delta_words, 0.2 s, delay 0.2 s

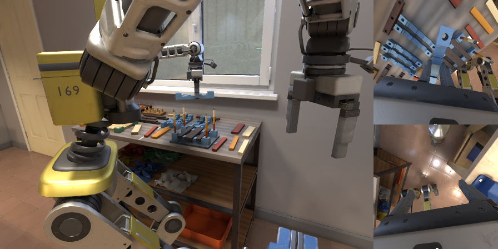R 235 171 389, 0 100 0, 21 0 -98, 110. L 40 211 1031, 0 100 -1, 3 -1 -100, 21. Base. Camera 402, -1 33 94, 100 4 0

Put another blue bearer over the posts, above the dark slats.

R right 0 L right 8 up 1 near 35 cw 17 close 20 B500500500
